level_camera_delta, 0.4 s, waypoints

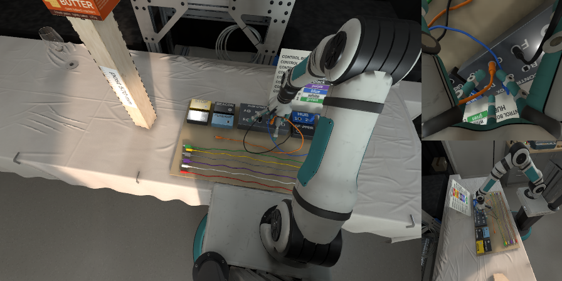R 303 769 524, 0 100 0, 16 0 99, 131, tips 0 -118 127, 112 -36 129, 10 14 148, -50 69 147, -19 -7 148. Base. Camera 869, 0 88 47, 100 0 0

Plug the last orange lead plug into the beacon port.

R500500500500500500504t500500500i500500500m504504500r500500500l498500499 B500500500
